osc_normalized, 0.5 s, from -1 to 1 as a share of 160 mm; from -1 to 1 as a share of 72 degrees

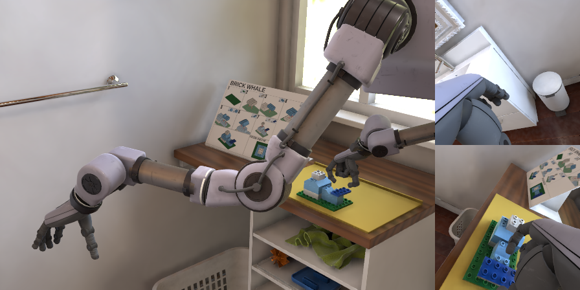R 191 -355 82, -3 13 -99, 85 -52 -10, 30, tips 15 16 110, 24 77 111, 5 44 73, -11 40 65, -27 37 59. L 593 425 153, 0 0 -100, -100 0 0, 96, tips 15 12 123, 26 -105 124, 5 -106 125, -16 -106 122, -40 -102 103. Base. Camera -148 1189 758, 43 -84 -34, -89 -46 1

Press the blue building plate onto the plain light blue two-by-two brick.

[-0.146, 0.075, 0.007, -0.083, -0.017, 0.000, 0.03, -0.001, -0.046, 0.063, 0.006, 0.055, 0.067, 0.000, 0.000, 0.000, 0.000, 0.000, 0.000, 0.000, 0.000, 0.000, 0.000, 0.000, 0.000, 0.000, 0.000, 0.000, -1.00, 0.000, 0.000, 0.000, 0.000, 0.000, 0.000, 0.000, 0.000, 0.000, 0.000, 0.000, 0.000, 0.000, 0.000, 0.000, 0.000, 0.000, 0.000]
